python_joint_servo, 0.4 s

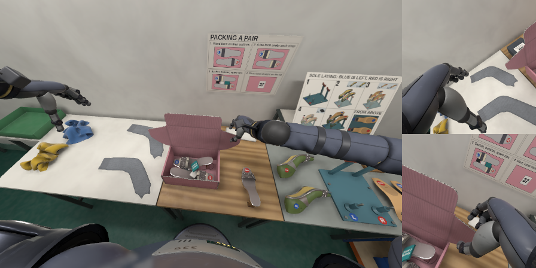R joints 79 51 -94 124 33 -56 94, 516 -90 317, 12 36 -92, 99 4 14, 32, tips 15 14 125, 15 79 126, 7 43 74, -10 40 65, -21 39 59. L joints -10 75 45 122 80 -93 21, 404 439 482, 0 0 -100, -100 0 0, 96, tips 15 12 123, 21 -106 124, 4 -106 125, -13 -107 122, -28 -104 102. Torso joints 861. Base. Head 6 50. Camera 127 7 768, 63 6 -77, 10 -100 0
right.servo_j([1.377, 0.890, -1.643, 2.169, 0.569, -0.977, 1.643])
right.gripper.move(0.032)
right.move_thumb(0.015, 0.014, 0.125)
right.move_index(0.015, 0.079, 0.126)
right.move_middle(0.007, 0.043, 0.074)
right.move_ring(-0.010, 0.040, 0.065)
right.move_little(-0.021, 0.039, 0.059)
left.servo_j([-0.167, 1.302, 0.785, 2.135, 1.392, -1.630, 0.365])
left.gripper.move(0.096)
left.move_thumb(0.015, 0.012, 0.123)
left.move_index(0.021, -0.106, 0.124)
left.move_middle(0.004, -0.106, 0.125)
left.move_ring(-0.013, -0.107, 0.122)
left.move_little(-0.028, -0.104, 0.102)
torso.move(0.861)
base.move(0.000, 0.000, 0.000)
head.move(0.099, 0.879)

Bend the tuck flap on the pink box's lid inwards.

right.servo_j([1.291, 0.996, -1.602, 2.078, 0.480, -0.531, 1.562])
right.gripper.move(0.026)
right.move_thumb(0.015, 0.020, 0.124)
right.move_index(0.015, 0.071, 0.125)
head.move(0.097, 0.879)
